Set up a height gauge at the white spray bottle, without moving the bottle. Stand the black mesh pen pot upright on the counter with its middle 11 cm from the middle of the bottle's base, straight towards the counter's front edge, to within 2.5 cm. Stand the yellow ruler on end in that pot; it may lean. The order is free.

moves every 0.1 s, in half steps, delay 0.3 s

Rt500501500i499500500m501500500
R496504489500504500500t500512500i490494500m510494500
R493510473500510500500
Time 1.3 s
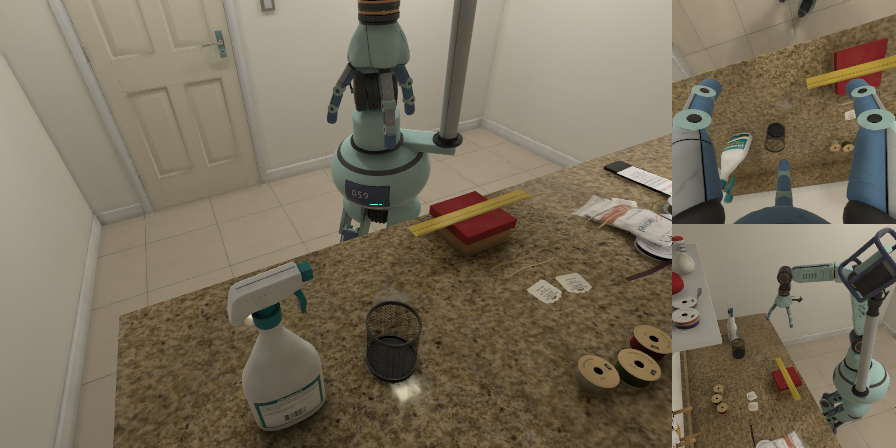C538 R515560400501600501593500463142t500418647i571541647m429541647e519491486

R492516461497518499500t500511499i491495499m509495499
R491518459496528499500t500507499i491495499m509495499
R492514463496534499500t500506500i490495500m510495500
R493514464497538499500t500505500i490494500m510494500
R493514464497538497500t500506500i489494500m511494500
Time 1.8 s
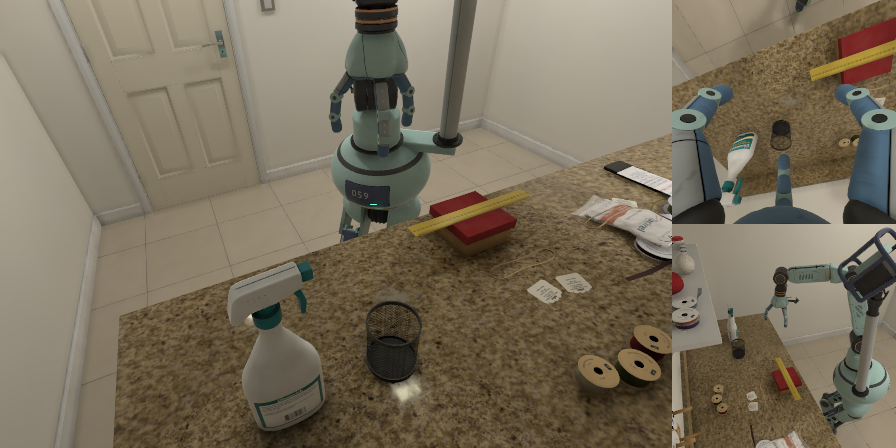C538 R513562394501600500588499453122t500431647i560534647m440534647e518493482

R493514464495536497500t500507500i490494500m510494500
R492514467495536497500t500508500i490494500m510494500
R491514465495538497500t500508500i490494500m510494500
R493516464497538497500t500508500i490494500m510494500
R493516464497538497500t500509500i490494500m510494500
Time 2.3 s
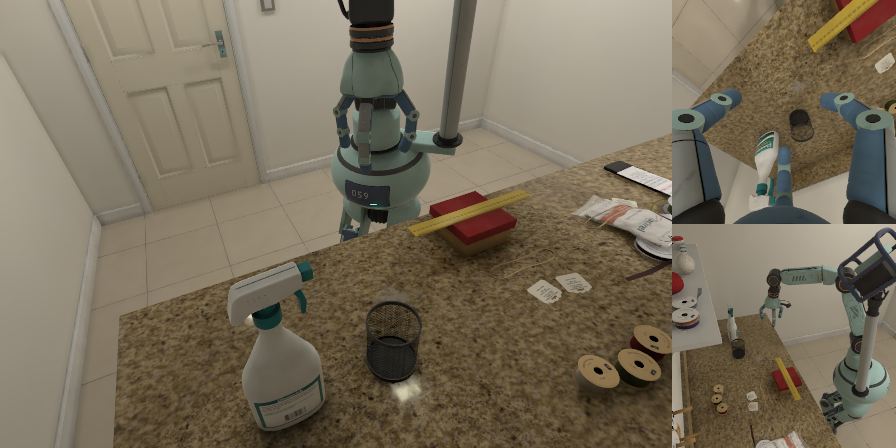C538 R512566384502600496567496426092t500441646i545526647m455526647e518496473

R493516466497536497500t500510500i490494500m510494500
R493516466497536497500t500512500i496497500m504497500
R493516466496536495500t500512500i496497500m504497500
R493518466496538495500t500512500i497498500m503498500
R492516467496538495500t500503499i493496498m507496498
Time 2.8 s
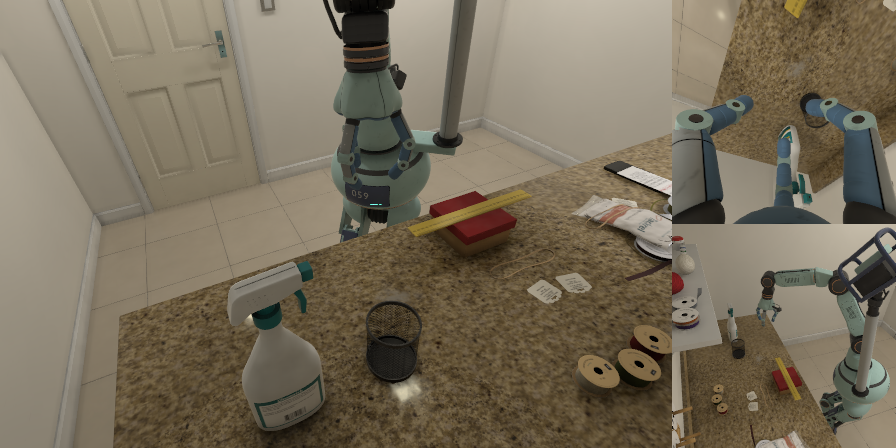C538 R510570374503600493537492407061t500455647i530518647m470518647e516500466

R492516469496536495500t500514495i478488491m522488491
R493518466496536495500t500506499i493496498m507496498
R493518466496536495500t500515496i486492494m514492494
R493518466496536495500t500496503i512507505m488507505
R494518468496536495500
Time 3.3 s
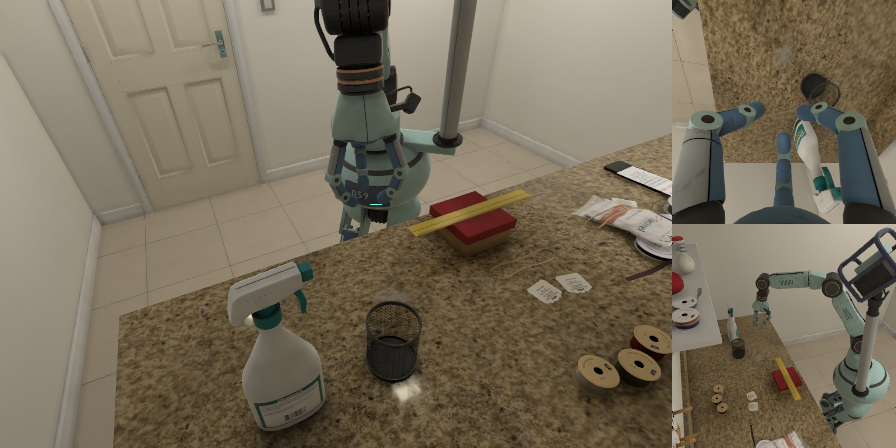C538 R508575365504599489501489401030t500471644i517510643m483510643e515505459

R494520468498536494500
R494520468498536492500
R494522468498538492500
R494520468498536492500
R494520468498536492500
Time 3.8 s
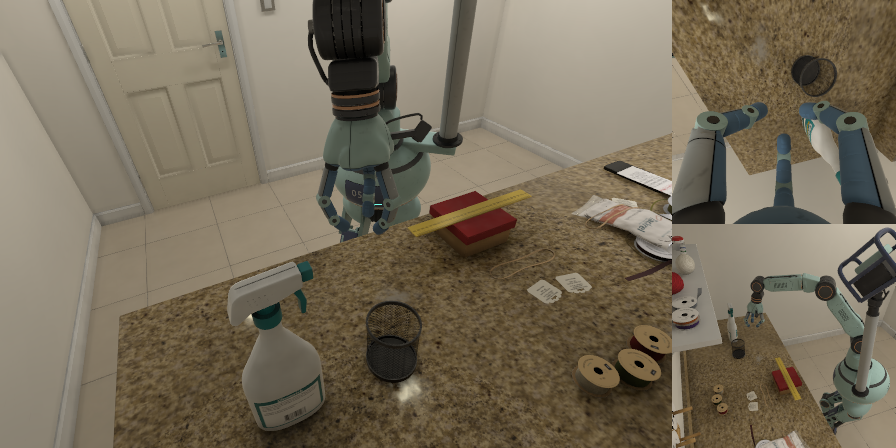C538 R506580356505599486467488406044t500470647i526515647m474515647e514511452

R495524470498538492500
R495524472498536492500
R495524472498536492500
R495526472498536492500
R495526472498536492500
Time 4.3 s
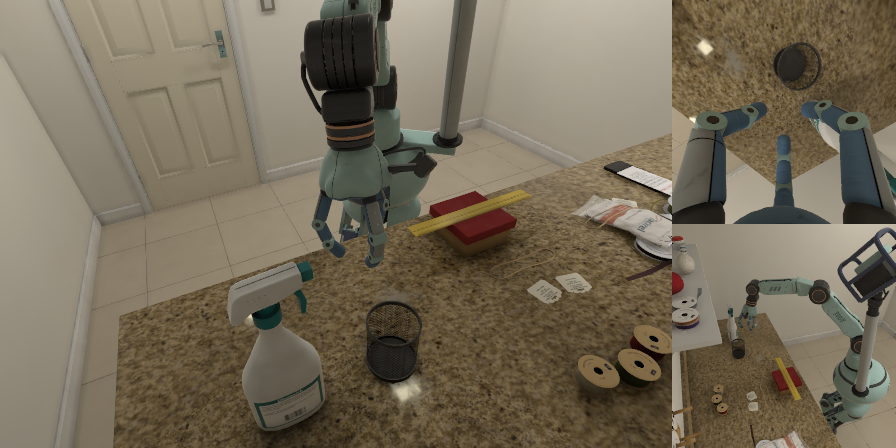C538 R505586347506598482435490424046t500469647i527515647m473515647e513517445

R498528473498536492500
R498530475497536490500
R499530477497532490500
R498532480498528492500
R498534482498522494500
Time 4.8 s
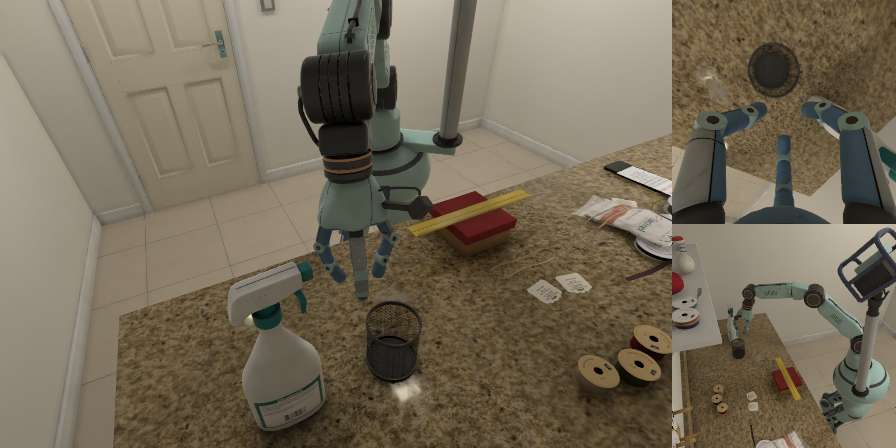C538 R504593340507597478413495451046t500469647i527515647m473515647e512524439

R501536485499512498500
R501526489500504500500
R501514496
R500504500
hold
